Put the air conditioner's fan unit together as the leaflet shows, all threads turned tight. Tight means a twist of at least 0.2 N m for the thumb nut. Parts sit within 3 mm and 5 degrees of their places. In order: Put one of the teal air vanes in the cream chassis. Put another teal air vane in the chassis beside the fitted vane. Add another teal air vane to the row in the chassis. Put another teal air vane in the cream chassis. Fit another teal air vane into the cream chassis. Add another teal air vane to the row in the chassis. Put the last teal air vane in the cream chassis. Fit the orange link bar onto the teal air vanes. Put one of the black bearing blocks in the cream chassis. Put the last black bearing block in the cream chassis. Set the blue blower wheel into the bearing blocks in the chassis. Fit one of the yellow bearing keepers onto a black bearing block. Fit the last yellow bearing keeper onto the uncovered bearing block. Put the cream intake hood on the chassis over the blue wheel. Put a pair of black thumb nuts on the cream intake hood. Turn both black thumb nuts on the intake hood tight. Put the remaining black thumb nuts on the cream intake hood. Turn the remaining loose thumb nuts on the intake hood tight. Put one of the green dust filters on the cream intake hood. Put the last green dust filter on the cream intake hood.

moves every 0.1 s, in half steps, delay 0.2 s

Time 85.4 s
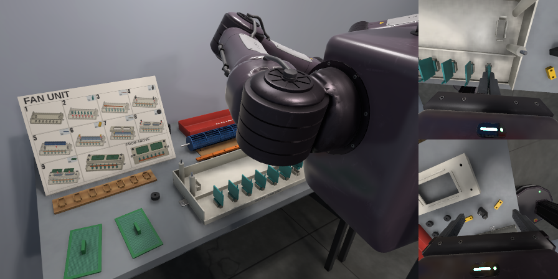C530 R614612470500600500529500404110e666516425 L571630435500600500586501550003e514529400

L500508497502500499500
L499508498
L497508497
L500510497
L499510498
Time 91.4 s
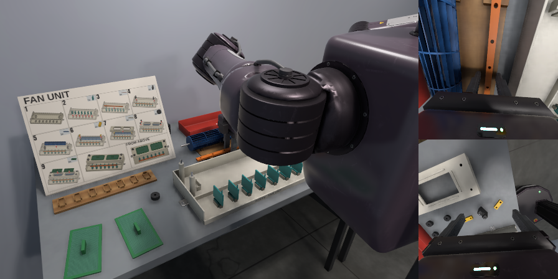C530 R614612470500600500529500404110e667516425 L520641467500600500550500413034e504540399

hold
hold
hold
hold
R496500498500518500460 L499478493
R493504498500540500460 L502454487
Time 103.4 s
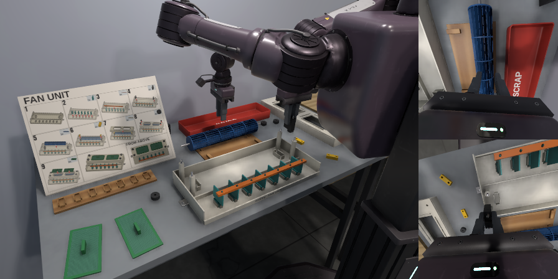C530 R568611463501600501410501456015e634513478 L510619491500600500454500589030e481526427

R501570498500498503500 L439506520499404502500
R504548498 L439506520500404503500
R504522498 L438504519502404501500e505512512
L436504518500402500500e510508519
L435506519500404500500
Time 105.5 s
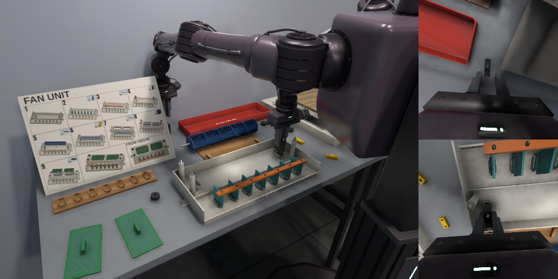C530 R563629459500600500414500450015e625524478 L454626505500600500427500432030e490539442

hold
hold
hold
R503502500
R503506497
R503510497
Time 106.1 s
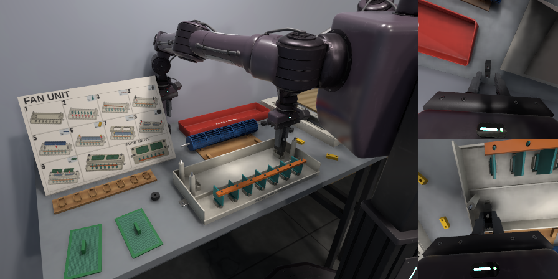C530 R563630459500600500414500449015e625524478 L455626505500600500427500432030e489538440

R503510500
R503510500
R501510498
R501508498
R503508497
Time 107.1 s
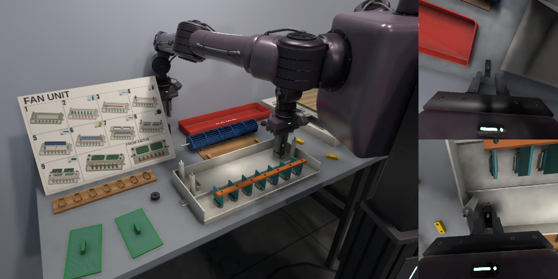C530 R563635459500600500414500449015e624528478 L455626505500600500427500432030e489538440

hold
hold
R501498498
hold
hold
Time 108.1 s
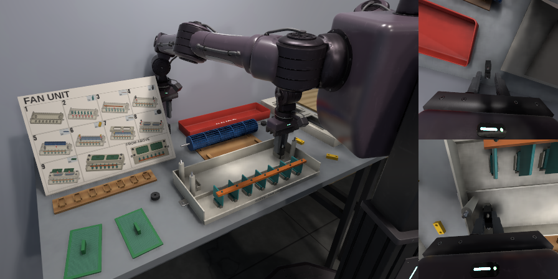C530 R563636459500600500414500449015e624528478 L455628505500600500428500431030e489539441

R501502498 L503536497
L505528497
L505514494
hold
L505498494
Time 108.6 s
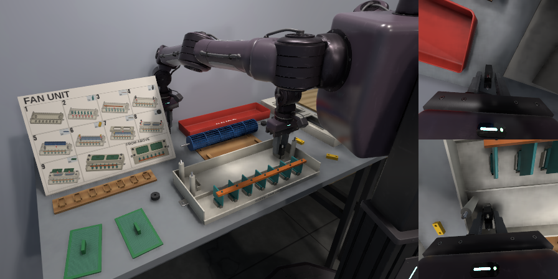C530 R563637459500600500414500449024e624529478 L455638505500600500429500430030e493546444

L505498494500500500470
hold
hold
hold
hold
hold
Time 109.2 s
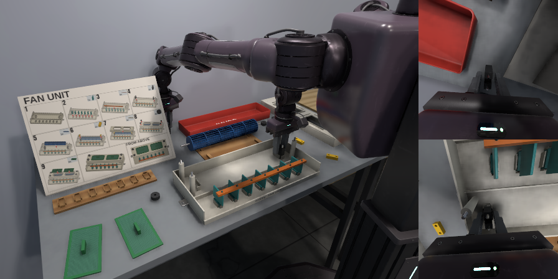C530 R563637459500600500414500449024e624529478 L455638505500600500429500430030e493546444

hold
hold
R503478500 L504480495
R504454498 L504460495
R504428498500496500500 L508444494
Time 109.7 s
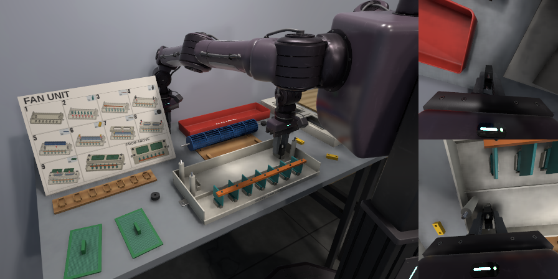C530 R563636459500600500414500449024e624529478 L455638505500600500429500430015e493546444

R510412498500486500500 L515438491
R527422502500456500500 L535448492
R545446506500426500500 L557464490e474470471
R552466509498412499500 L573480487e476472470
R553480508498408499500 L578488481500504500500e482482472
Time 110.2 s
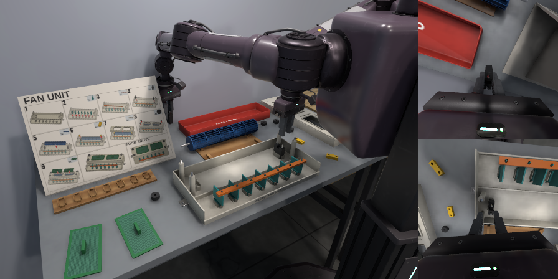C530 R567617460500600500428500430024e630517478 L460625504500600500429500430015e487538438

R552488506500408500500 L573488462500510500500e475482458
R549490507500414500500 L565482440498516499500e472478449
R540490505500434500500 L554476425500522497500
R527494502500456500500 L547476414500526497500
R513498500500478500500 L541478409498526499500
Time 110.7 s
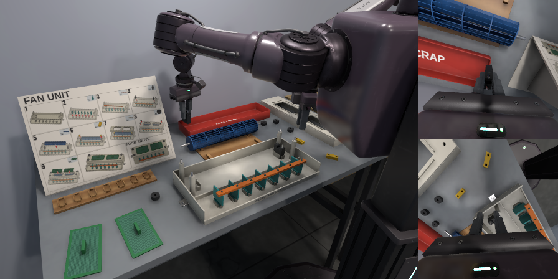C530 R580613463500600500503500400024e642505476 L479621494500600500423500437015e479531425

L540482411498526499500
L540484414500528500500
R503498500500500500500 L538486420500526500500
L531488437498518499500
L522492458498512499500e499500476
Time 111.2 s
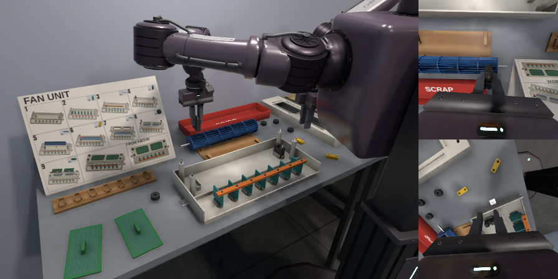C530 R582612463500600500518500402024e645503476 L489616471500600501409500458015e472532403

L511496480e500490490
L505498494500502500500e502496504
hold
hold
L501498498500500500500 B499500501
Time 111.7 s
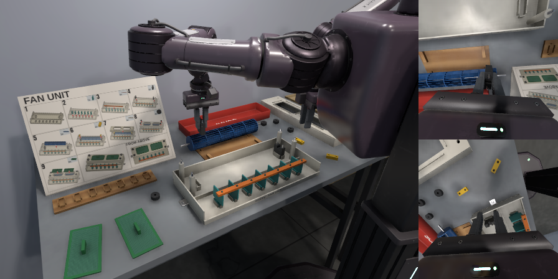C530 R582612463500600500518500402024e645503476 L493615463501600500406501465015e471533395

B491497509
B477493523
B463488538
B455486545
B455486544
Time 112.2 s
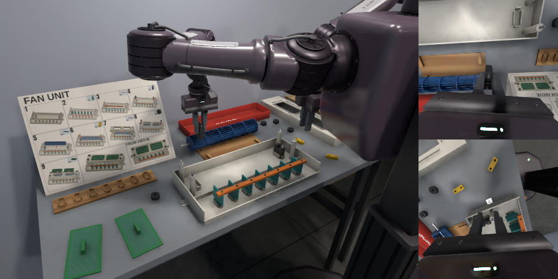C530 R581613457500600499522499403024e644503473 L492615453501600499408500461015e472533387

B463489536
B478493523
hold
hold
hold
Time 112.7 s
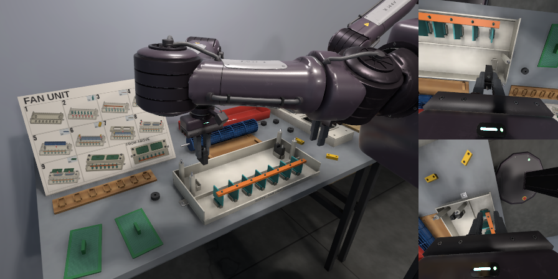C530 R583612433500600501535501406024e641503459 L495614418501600501414501449015e484533349

hold
hold
hold
hold
hold
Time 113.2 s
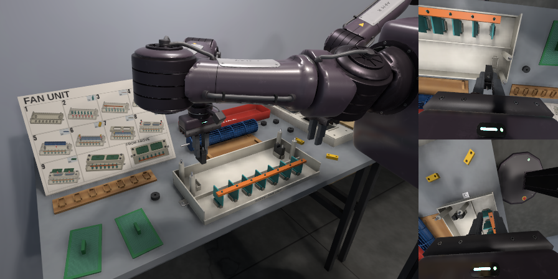C530 R582612435500600500535500406024e641503460 L494615420501600500414501449015e484533349

hold
hold
L490502488
L477510480
L479540481
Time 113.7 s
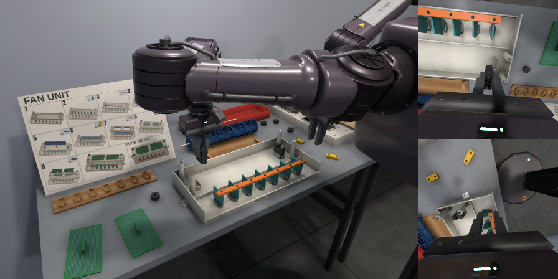C530 R582612436500600500535500406024e641503459 L494615420501600500414501450015e484533349

L488566489
L496562495500500503500
L502542499
L504520499
hold
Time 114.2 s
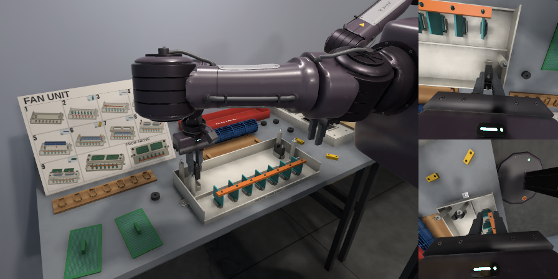C530 R582612436500600500535500406024e641503459 L489628417500600499414500449015e484536348

hold
hold
hold
hold
L501498502
L500498503
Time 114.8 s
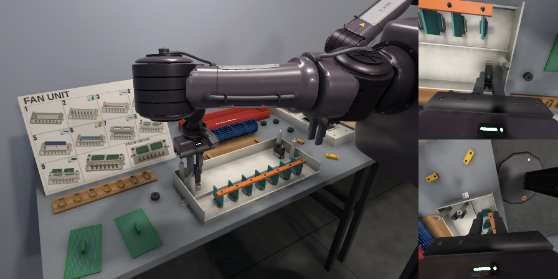C530 R582612436500600500535500406024e641503459 L489630417500600499414500449015e484536348

hold
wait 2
L503500497
L502504496
L502508496
L502508496
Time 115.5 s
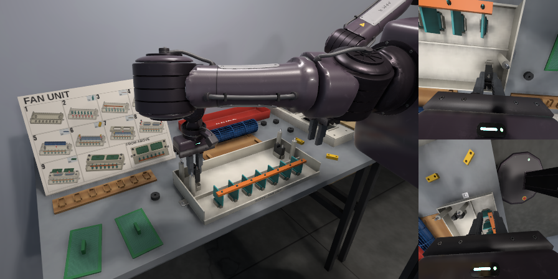C530 R582612436500600500535500406024e641503459 L489630417500600500414500449015e484536349

L503508497
L504510499
L504510499
L503508497e501494507
L502508499
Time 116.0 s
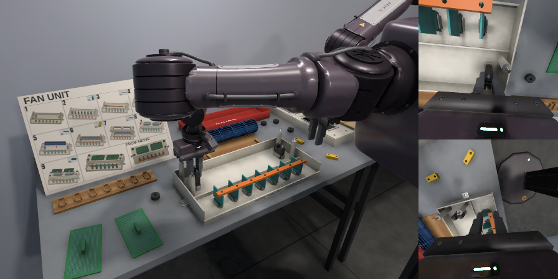C530 R582612436500600500535500406024e641503459 L489633417500600499414500449015e484537349

L503508500
L502510499
L502508499
L502506499
hold
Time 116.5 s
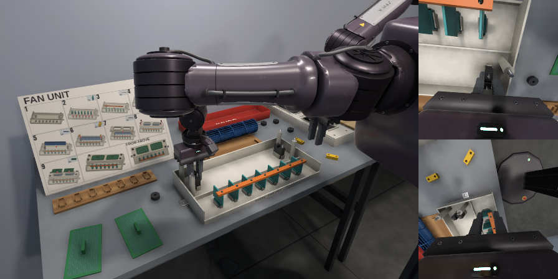C530 R582612436500600500535500406024e641502459 L489636417500600499414500449015e484536350

L502502499
hold
hold
L502498499
hold
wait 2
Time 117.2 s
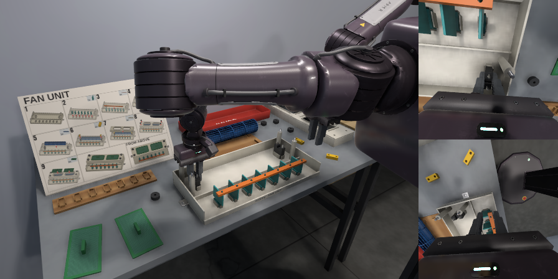C530 R582612436500600500535500406024e641503459 L489636417500600500414500450015e484536350

L502500499500500500510
L502500499500500500509
L502502499
hold
hold
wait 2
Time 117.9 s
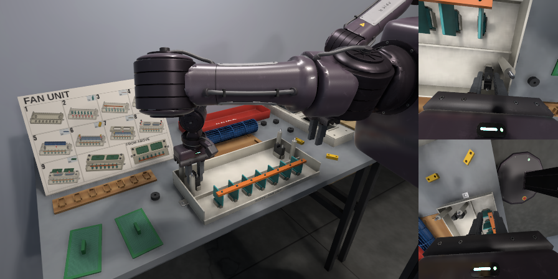C530 R582612436500600500535500406024e641503459 L489637417500600499414500450024e484537350

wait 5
L503492497
L503476497
L503456500
L503430500
L505414506500506500540
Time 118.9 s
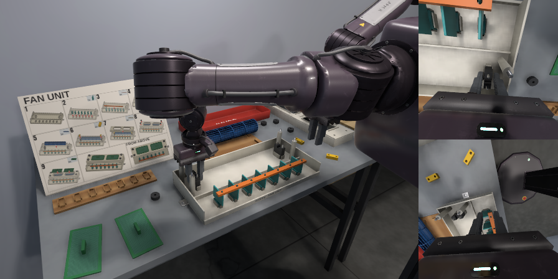C530 R582612436500600500535500406024e641502459 L489635417500600499414500449024e484536349

L512420526500518500540
L520440551500532500540
L528470576500548500540e498468584
L534496589500556500532e503464600
L535508594500560500500e510474604
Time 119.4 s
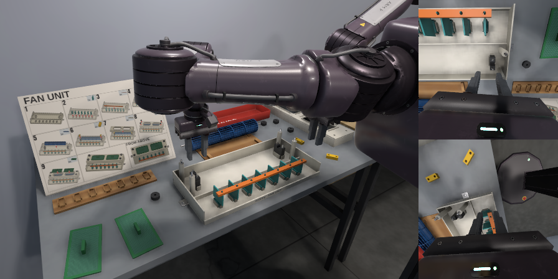C530 R582612435500600500535500406024e641502459 L491616423500600500408500462042e484533352

L535510591500560500500e519482605
L535512591501560502500
L535510591503558500500
L535510591502558499500
L534510592500560500500
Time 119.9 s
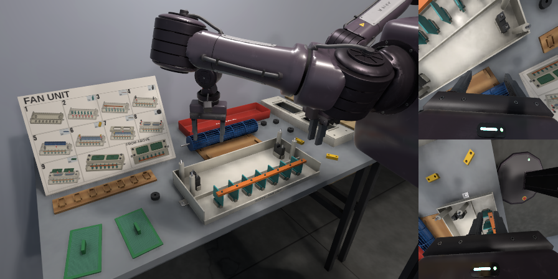C530 R582612436500600500535500406024e641502459 L500618449500600499402500517074e487526380

L535510594501560502500
L535512591503558500500
L533510588503556500500e570506585
L528510576501550502500e573506577
L521508556501536502500
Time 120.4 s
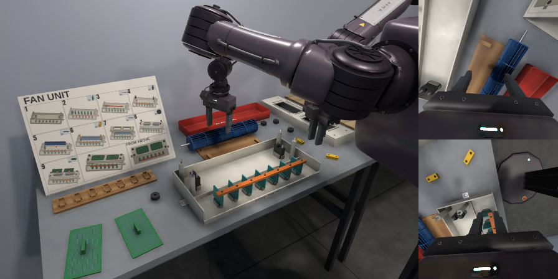C530 R582612436500600500535500406024e641502459 L509621475500600500426500568074e501526405

L514508532501522502500
L508504512503510500500
hold
L500498497500500500500
hold
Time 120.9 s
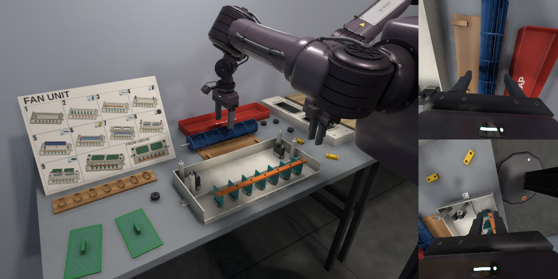C530 R582612436500600500535500406024e641502459 L514624488500600500450500587074e513528417

L503498497
L503502497
L502518499
L503536500
L503548500
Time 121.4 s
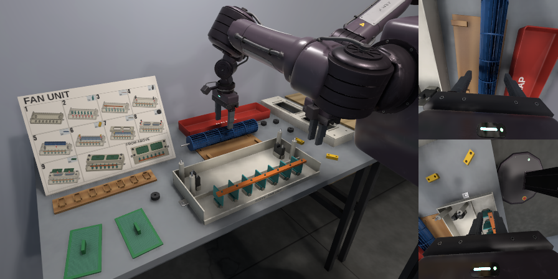C530 R582612436500600500535500406024e641502459 L514624488500600500450500587074e513528417

L502548499
L503544497
L503532497
L502516496
hold
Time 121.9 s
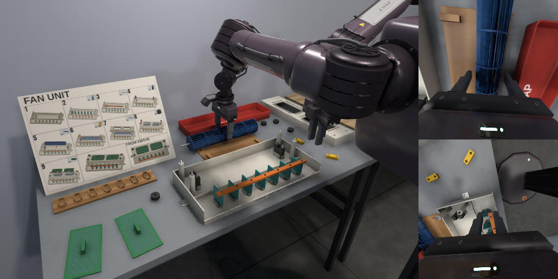C530 R582612436500600500535500406024e641502459 L514636489500600500450500587074e516536420

hold
L503498497500500500496
hold
hold
hold
L502498499500500500496
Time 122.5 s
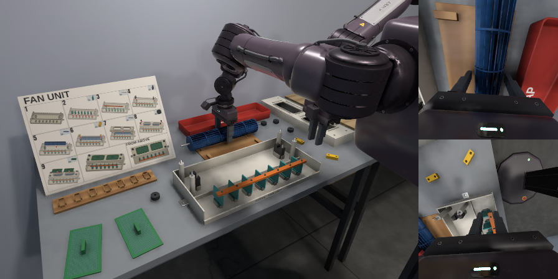C530 R582612436500600500535500406024e641502459 L514639489500600500450500587074e516537420

hold
L502498496500500500496
hold
L503496497501498502496
hold
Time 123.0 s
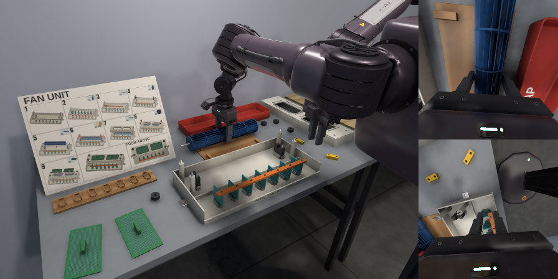C530 R582612436500600500535500406024e641502459 L514639489500600500450500587062e516537420

L502498499500500500496
hold
L503498497500500500496
hold
hold
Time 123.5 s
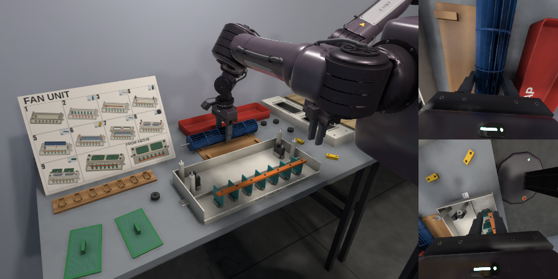C530 R582612436500600500535500406024e641502459 L514639489500600500449500586056e516537420

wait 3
L502498496
hold
hold
L503480495
L505458488
L510442465
L515436437e454448455
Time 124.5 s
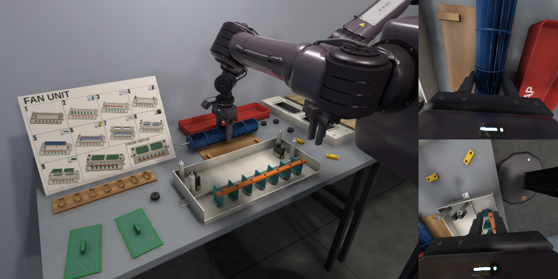C530 R582612436500600500535500406024e641502459 L514636488500600500449500586056e515536419

L520432422
L522436415
L522440415
L523444412
L524456408
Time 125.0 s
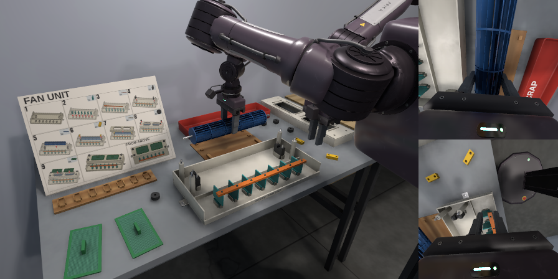C530 R582612435500600500535500406024e641502459 L519620470500600501449499586056e501523404

L525470405e468486435
L525490403
R503500503500500500536 L526512407
R506504519500496500500 L518546435
R509508542500494500500 L508572467
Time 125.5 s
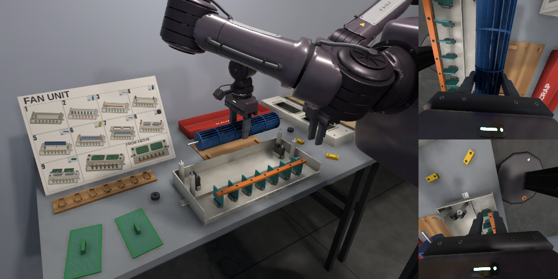C530 R582612436500600500535500406024e641502459 L525612445500600501449499586056e491519385

R511518572500490500500 L505568488
R515528592501486502500 L503546497e504516517
R516536596501486502500 L503520500e503500510
R516542596500486500500 Le502502506
R515546595500484500500e506538519
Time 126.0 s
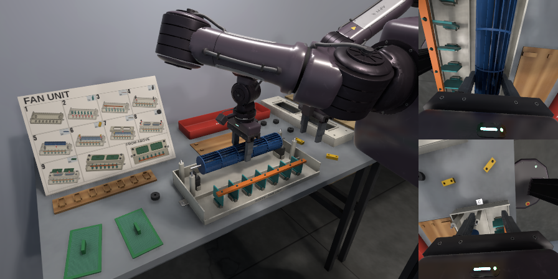C530 R585617453500600500543500410060e645504462 L526628438500600500449500586056e489526383

R514550593501484502500e513560528
R514552590501486502500e519578531
R517548585501488502500e512572524
R513538562500490500500e503552513
R508528538502494499500e499542508
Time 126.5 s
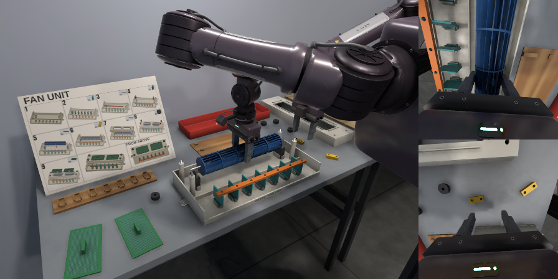C530 R588631479500600500555500417060e649517468 L526628438500600500449500586056e488526383

R503514516
R503502503501498502500
hold
hold
R502498499
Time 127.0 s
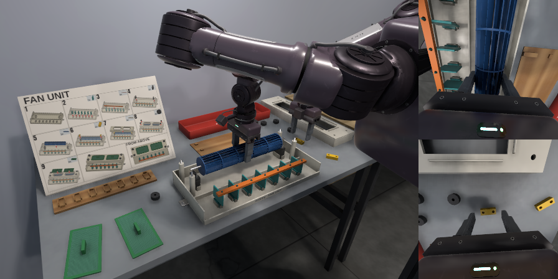C530 R589637487500600500559500419060e650526470 L526628438500600500449500586056e488526383

hold
hold
L503498500
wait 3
L502500499
L502504499
L502506499
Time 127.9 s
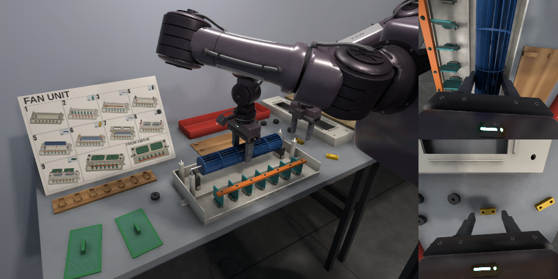C530 R589636487500600500559500419060e651526470 L526628438500600500449500586056e489526383

L502506499
L503508500
L503508500
L502506499
L502508499
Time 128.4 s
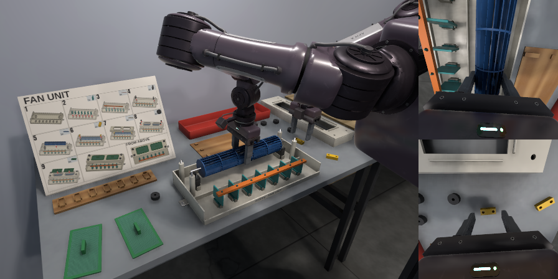C530 R589636487500600500559500419060e651526470 L526630438500600500449500586056e489528384

L502508499
L502508499
L502506499
L503506497
L503508497
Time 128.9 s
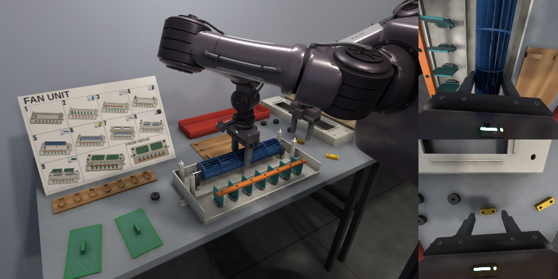C530 R589636487500600500559500419060e651526470 L526633438500600500449500586056e489529385

L502508499
L502504499
hold
hold
L502498499
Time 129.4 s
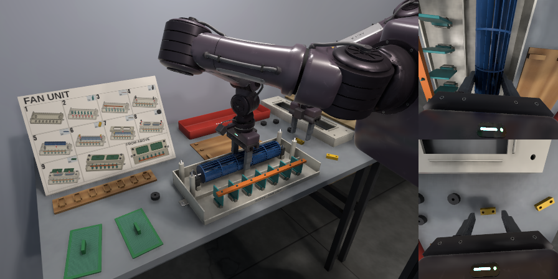C530 R589636487500600500559500419060e651526470 L526635438500600500449500586056e489530385

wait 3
R502512499 L502500499500500500510
R502524499 L502502499500500500509
R500528497
R500526500
R503516500
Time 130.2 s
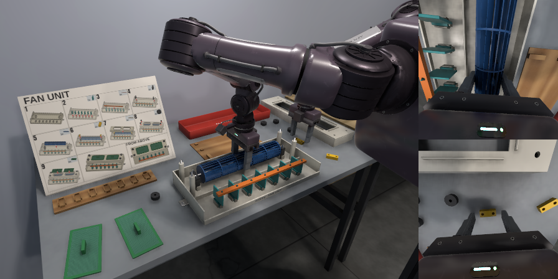C530 R589640487500600500559500419060e650528470 L526635438500600500449500586056e489530385

hold
R503498497500502500500 L503496497
hold
R502498499
R503498500500500500460
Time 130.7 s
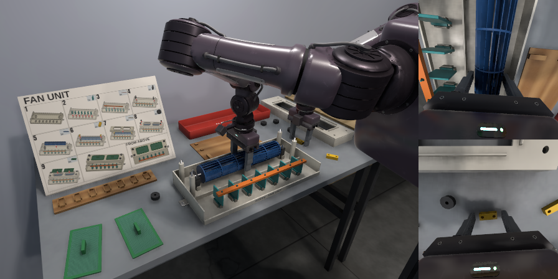C530 R589643487500600500558500419060e649530470 L526636438500600500449500586065e489530385

R503498500500500500460
R502498499500500500460 L503498500
hold
R503498497500500500460
R504498499500500500490
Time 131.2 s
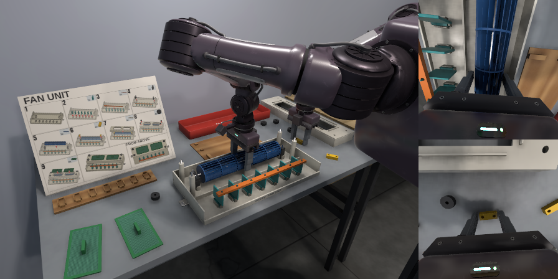C530 R589643487500600500558500419041e648530470 L526636438500600500449500586065e489530385

R503498500501500502490
R503500500501500502490
hold
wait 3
R500482497 L502482499
R496464493 L502464499
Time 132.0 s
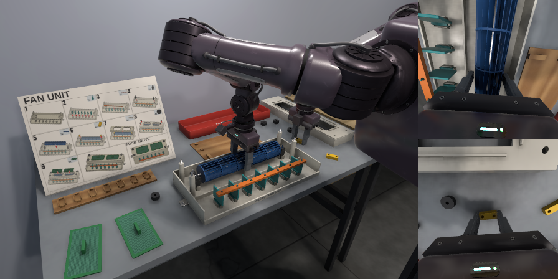C530 R589643487500600500558500419039e649530470 L526636438500600500449500586065e489530385

R483446477500502500500 L503440497
R469434463500504500500 L505426490500494500500
R461430454500504500500 L514430467500470500500
R456430451499504498500 L523444444498446501500e490484461
R454430450499506498500 L528458431498434501500e490494461
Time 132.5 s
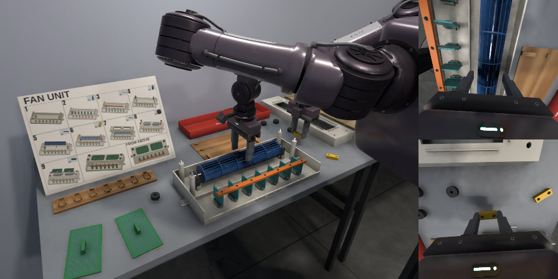C530 R585632483500600500557500418039e649524470 L526624438500600500448500585065e488526381

R453436448500506500500 L525468431498434501500e491496458
R448454442500506500500 L521478445500448500500e497492469
R445478439500506500500 L515486466500464500500e500486482
R452514449500506500500 L510494484499482498500
R463544460
